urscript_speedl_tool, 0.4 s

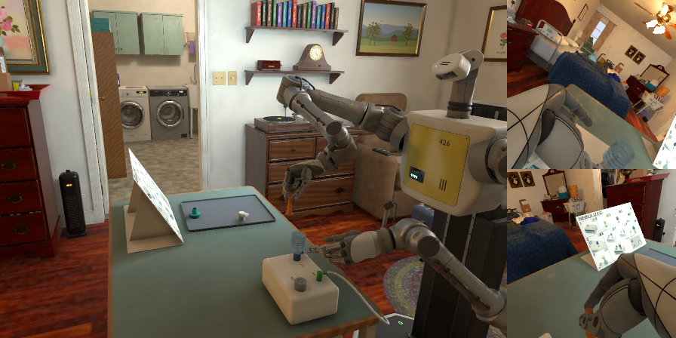R 121 423 1036, -35 75 -56, -85 -1 52, 0, tips 17 38 134, 17 59 135, 7 48 68, -11 46 60. L 196 491 869, -73 34 60, 64 0 77, 39, tips 12 -13 134, 16 -89 135, 7 -48 80, -11 -43 71. Base. Camera 658, 1 31 95, 100 -2 0

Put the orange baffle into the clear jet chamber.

speedl(in_tool([0.075, -0.142, 0.036, 0.06, -0.01, -0.08]), a=5) # right
rq_move(255) # right
set_thumb([-0.002, -0.004, 0.002]) # right
set_index([0.000, 0.000, 0.000]) # right
set_middle([0.000, 0.000, 0.000]) # right
set_ring([0.000, 0.000, 0.000]) # right
speedl(in_tool([0.000, -0.001, -0.001, 0.00, 0.00, 0.00]), a=5) # left
rq_move(159) # left
set_thumb([0.000, 0.000, 0.000]) # left
set_index([0.000, 0.000, 0.000]) # left
set_middle([0.000, 0.000, 0.000]) # left
set_ring([0.000, 0.000, 0.000]) # left
set_base([0.000, 0.000, 0.000])
